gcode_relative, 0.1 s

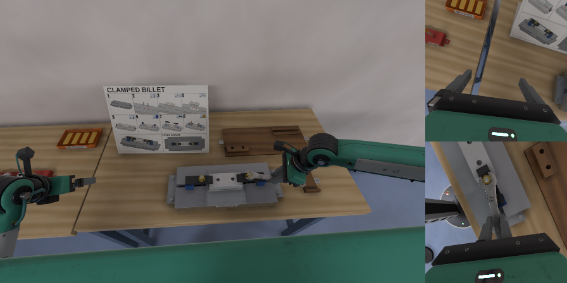R 405 -250 952, 8 33 -94, 96 -28 -1, 17. L 410 430 1003, 51 3 -86, 6 -100 0, 110. Base. Head -4 52. Camera 129 -4 1543, 61 -4 -79, -7 -100 0

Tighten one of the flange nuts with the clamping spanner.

T1 G91 G1 X-2.1 Y0.1 Z0.0 A0.1 B-0.3 C-0.9 S0.4
